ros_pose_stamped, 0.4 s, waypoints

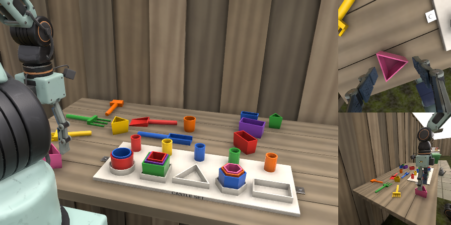R 374 196 832, 0 1 -100, -13 -99 0, 80. Base. Camera -196 -270 1202, 89 23 -39, 26 -97 1
pose: {position: {x: 0.3740, y: 0.1961, z: 0.8316}, orientation: {x: -0.998, y: 0.067, z: 0.002, w: 0.003}}
gripper: {position: 0.0804}
base: {forward: 0.0000, left: 0.0000, turn_left: 0.000}

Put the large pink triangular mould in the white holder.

pose: {position: {x: 0.3738, y: 0.1964, z: 0.8100}, orientation: {x: -0.998, y: 0.066, z: 0.002, w: 0.003}}
